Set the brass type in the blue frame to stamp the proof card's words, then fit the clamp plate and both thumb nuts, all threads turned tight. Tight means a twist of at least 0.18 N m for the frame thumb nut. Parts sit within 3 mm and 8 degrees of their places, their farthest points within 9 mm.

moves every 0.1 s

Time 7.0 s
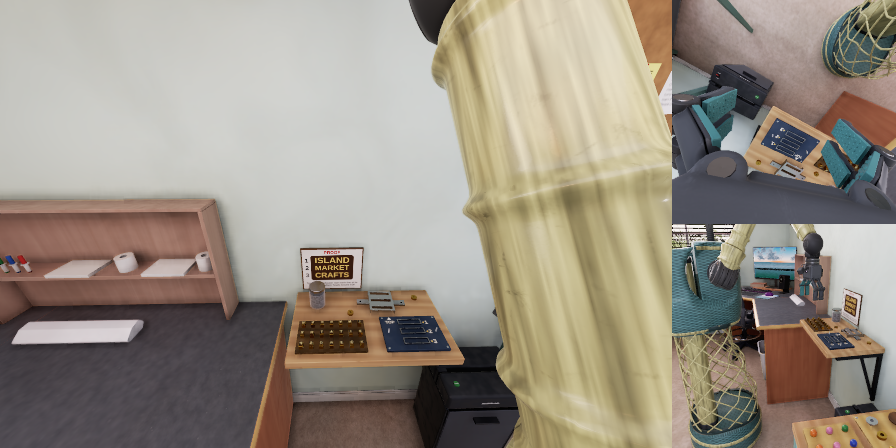C525 R611606346500600500403500475112e527472306

R501500498 B500500507
hold
hold
hold
hold
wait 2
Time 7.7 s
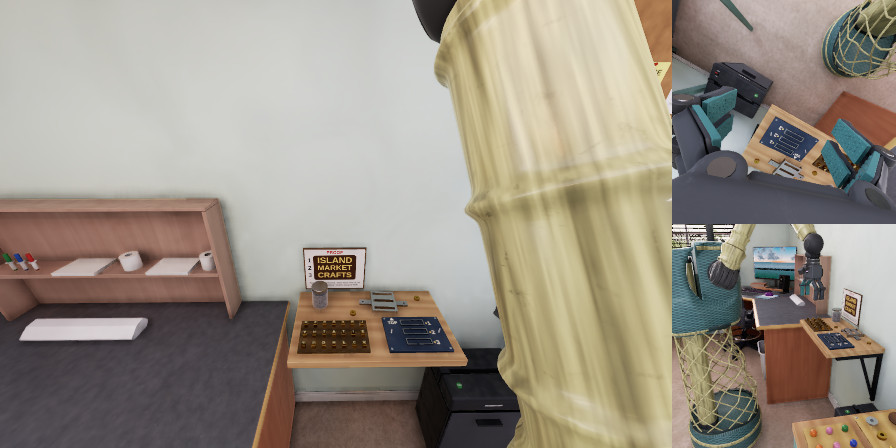C525 R611606346500600500403500475112e527472306

R499502499499499500500
R497505498498498501500
R495508498497496502500
R494511497496495503500e511500504
R494513495495494503500e513500505
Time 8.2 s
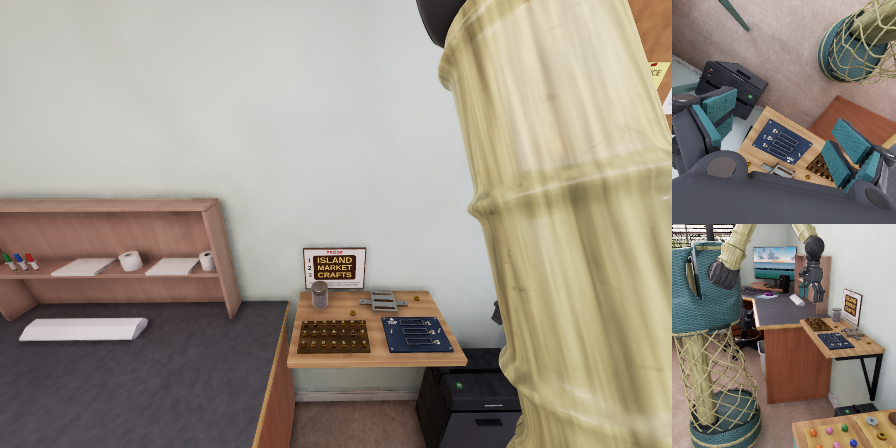C525 R609609345498600496405496470112e530473308

R492515495494493504500e514501507
R490517494493491504500e516503508
R489519493492490505500e518503509
R488520492492489506500e521504511
R487521491492487507500e522504511
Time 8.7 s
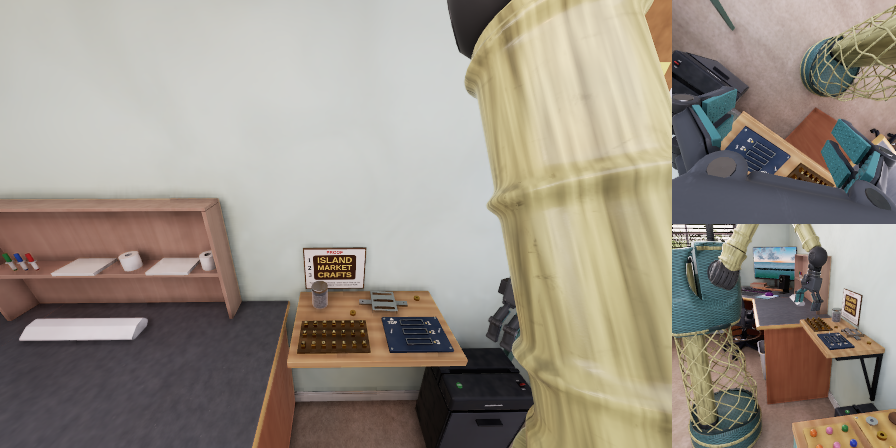C525 R604619342491598481412483455112e539474312

R485522490491486507500e525505512
R485522490491485508500e527507512
R484522489491484509500e528508512
R484523488491483510500e530509513
R484522489491482510500e532510513
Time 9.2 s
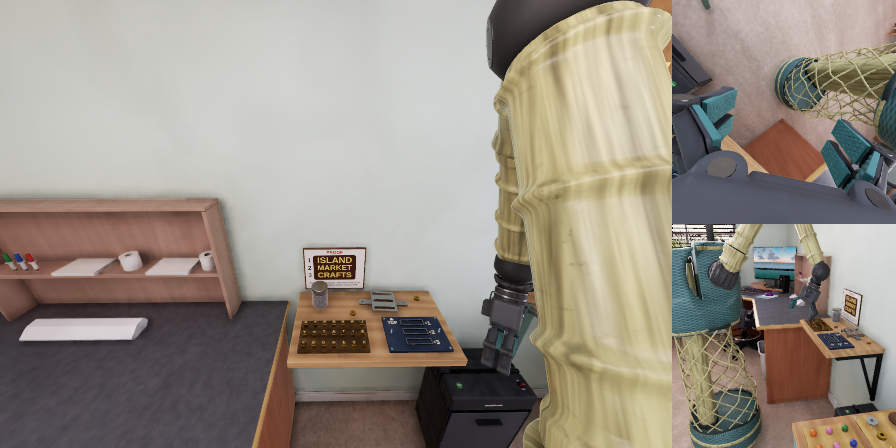C525 R596631336484591461434461436112e554478319

R483521490491481510500e533511512
R483520490492480511500e535513512
R484519491493480512500e536514511
R484519491494480512500e537515511
R484518492494479513500e537517510
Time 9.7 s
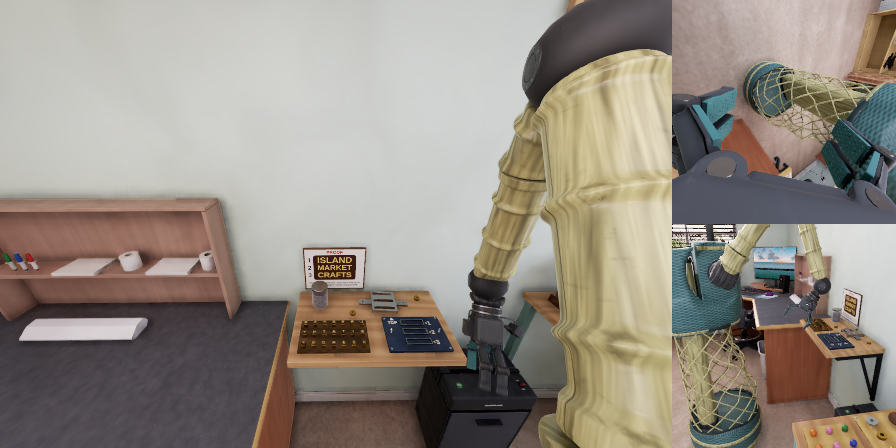C525 R587643331485580442471441425112e572485325

R484517494495478513500e538518510
R485516497497478513500e538519508
R486516499498478513500e538520507
R486516501499478513500e539523506
R486514504500479513500e538523504
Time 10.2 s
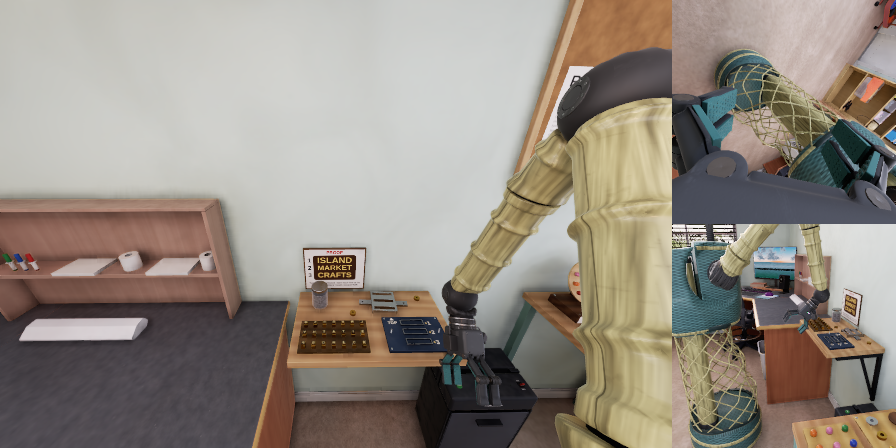C525 R579652330493574433520435427112e593497330

R486513507502479513500e538523502
R487512510503479513500e537524501
R487511512504480513500e536525500
R487511514505481512500e535525499
R488510516507481511500e535526497
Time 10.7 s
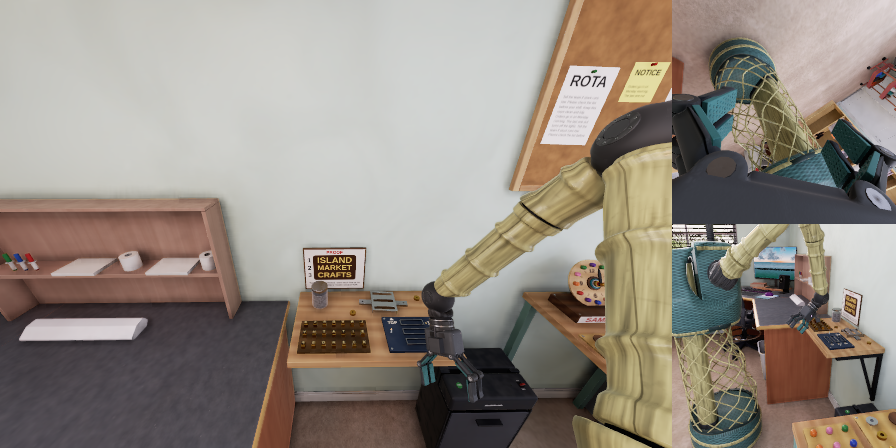C525 R572658336502577436561449440112e612510331

R488508519508482511500e535525495
R489506521509484510500e532525495
R490504522509485509500e530525494
R490502523510485508500e529526492
R491501525511487508500e528525491
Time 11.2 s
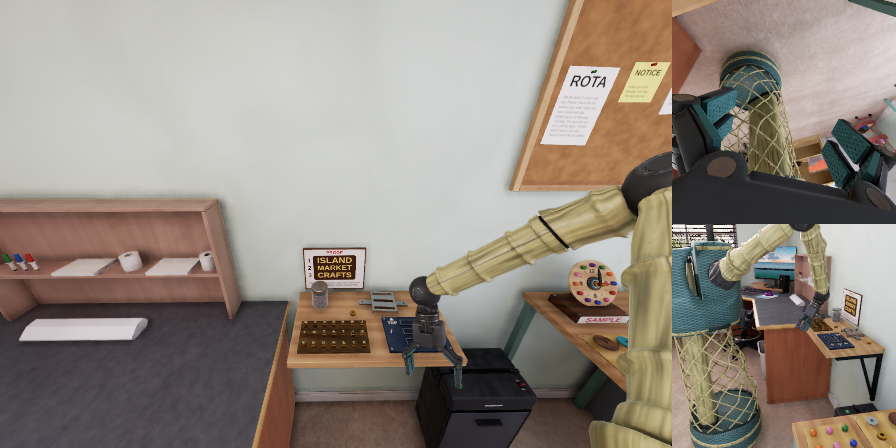C525 R566662348506587451586470458112e629524328

R492499526511488507500e527525491
R494498525511489506500e524524491
R495497525511490505500e523523490
R496494525511491505500e521522490
R498493525511492504500e519520490
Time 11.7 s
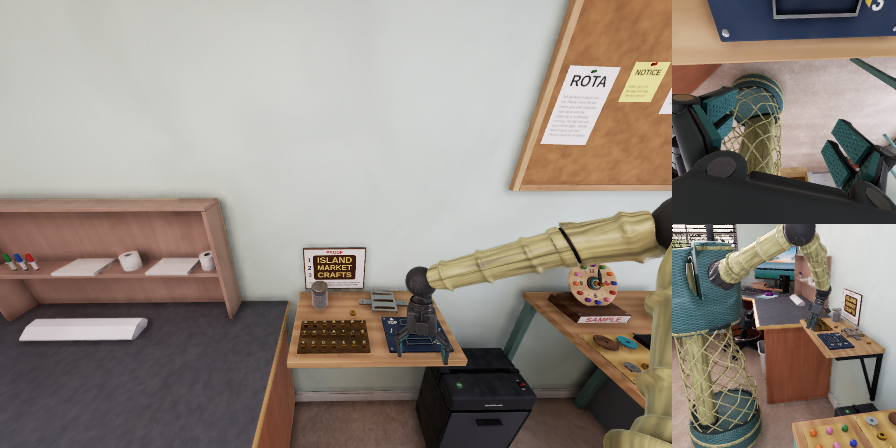C525 R563660363504596471595488473112e642537323

R499493524510494503500e518519490
R500493522510495503500e516519490
R501492520509495502500e515517490
R501492518509496502500e513515491
R501492516508497502500e511513492
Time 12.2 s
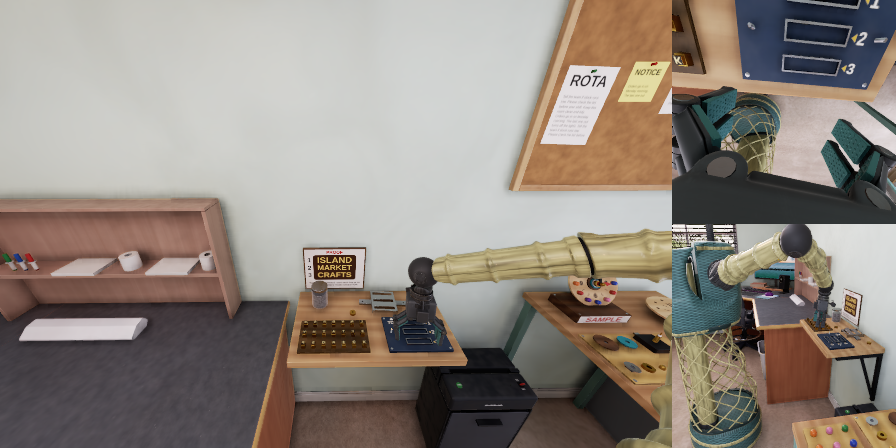C525 R563656375501599488598497481112e650546318

R502492515507497501500e509511493
R503493512506498500500e507509494
R502494510505498500500e506507495
R501495507504499501500e504506496
R500497505503499501500e504507497
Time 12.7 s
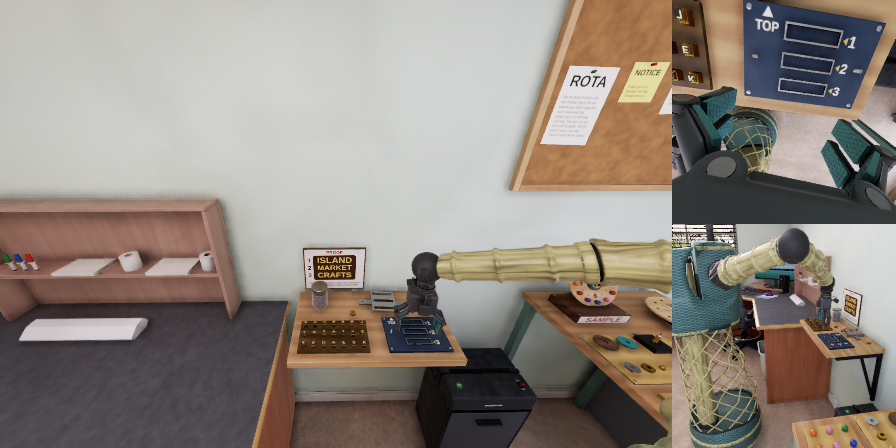C525 R565652381500600499599500485112e654551314

R500498503
hold
hold
hold
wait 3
R498499499
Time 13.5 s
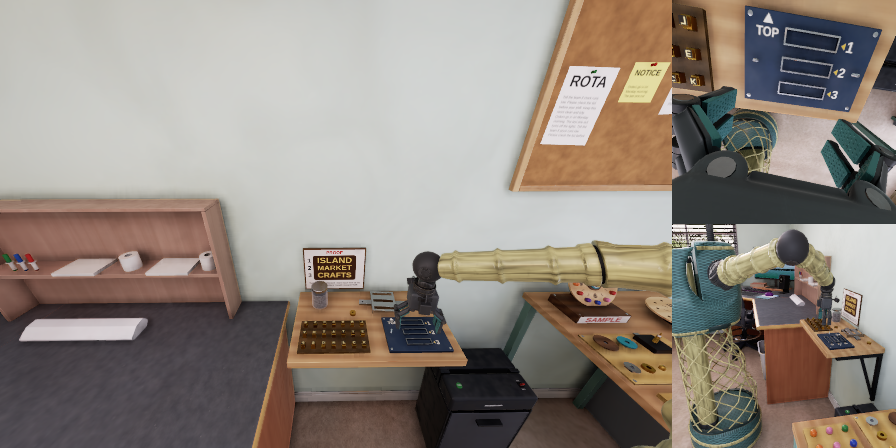C525 R565652382500600500599500486112e655552314

hold
hold
hold
R492499500
R482498499
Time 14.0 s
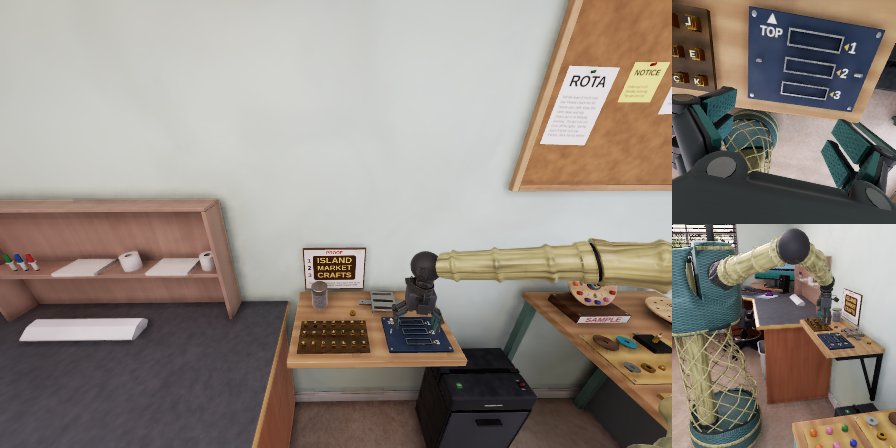C525 R562652382499600500599501486112e653551315

R470497498
R460495497e472481526
R452494497e465478530
R448495497e459479533
R445495497500500500500e457481533
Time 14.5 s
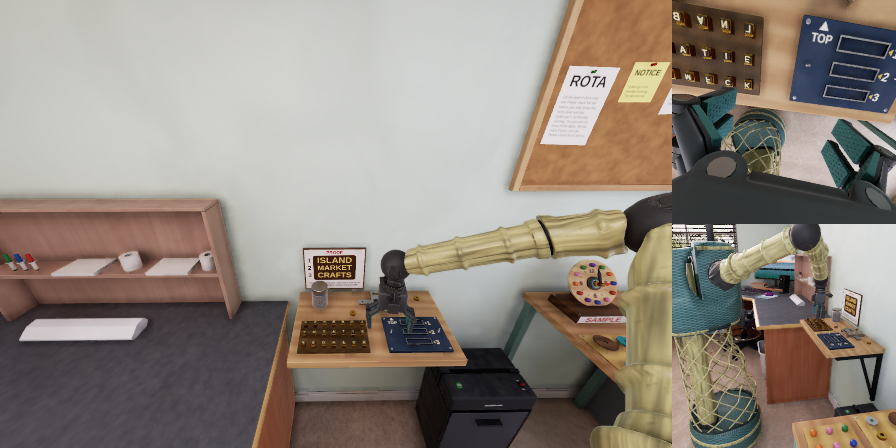C525 R538650381500600500599500486112e637540330

R444494498e455483531
R445494497e453486529
R446494497e455486526
R452495497e458490522
R459496498e465493517
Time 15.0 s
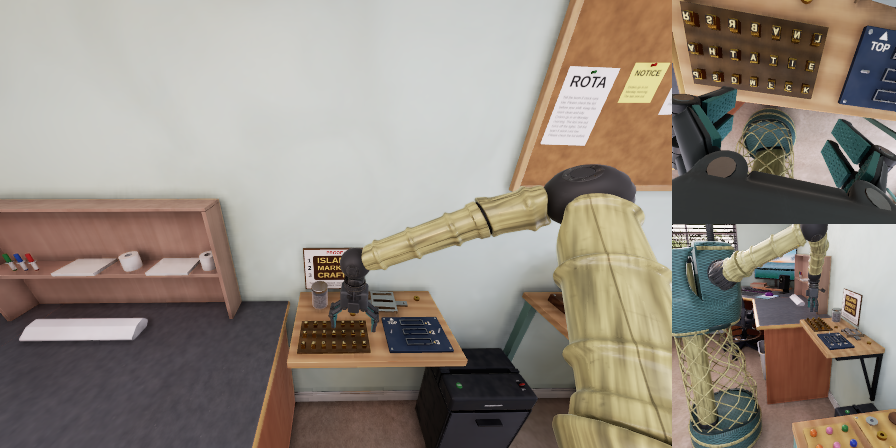C525 R510647379501600500599499486112e612532346

R470496499e475495511
R482497499e486497506
R491499499e493499503
Re499500501
hold
